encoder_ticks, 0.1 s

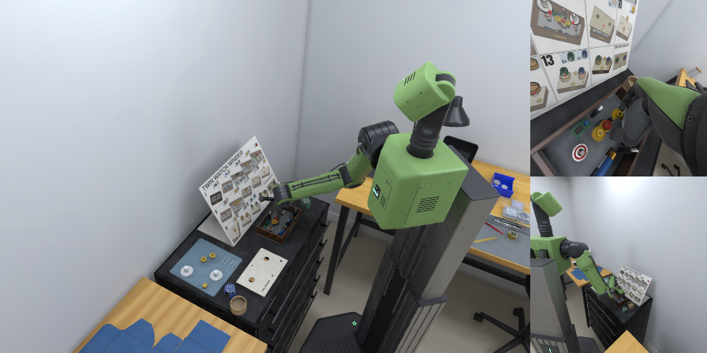R joints -11 30 99 -100 114, 303 -418 927, 2 8 -100, -36 -93 -8, 10, tips 18 30 107, 18 63 108, 6 45 63, -10 43 56. Torso joints 926. Base. Camera 629 695 2147, -17 -74 -66, -98 21 2
1918,2386,3174,905,3343,10,18,30,107,18,63,108,6,45,63,-10,43,56,926,0,0,2048

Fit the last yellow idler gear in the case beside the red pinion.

1922,2381,3161,909,3351,0,17,32,105,19,58,105,7,45,64,-10,43,56,926,0,0,2048
